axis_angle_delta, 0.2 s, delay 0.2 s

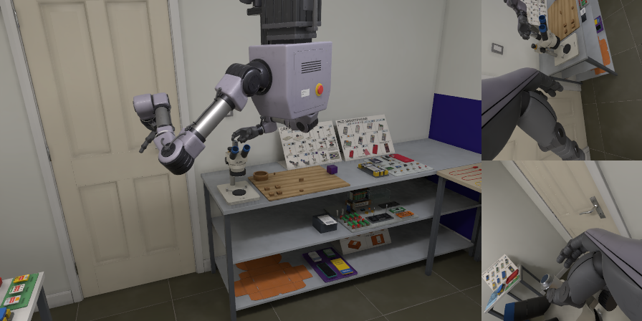R 545 -236 1104, -21 93 -30, 97 22 -1, 46, tips 15 16 125, 23 77 125, 5 77 125, -11 40 66, -27 37 60. L 451 359 1212, 34 25 -90, -12 97 23, 96, tips 15 12 123, 26 -106 124, 5 -106 125, -16 -106 122, -40 -102 103. Base. Camera -817 1097 1639, 67 -66 -33, -71 -70 -5

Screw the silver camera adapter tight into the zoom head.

right position: 0.4 -1.3 5.0; gripper: 4.6; thumb: 0.0 0.0 0.0; index: 0.0 0.0 0.0; middle: 0.0 -0.1 0.0; ring: 0.0 0.0 0.0; little: 0.0 0.0 0.0
left position: 0.0 0.0 0.0; gripper: 9.6; thumb: 0.0 0.0 0.0; index: 0.0 -0.1 0.0; middle: 0.0 0.0 0.0; ring: 0.0 0.0 0.0; little: 0.0 0.0 0.0
base: 0.0 0.0 0.0
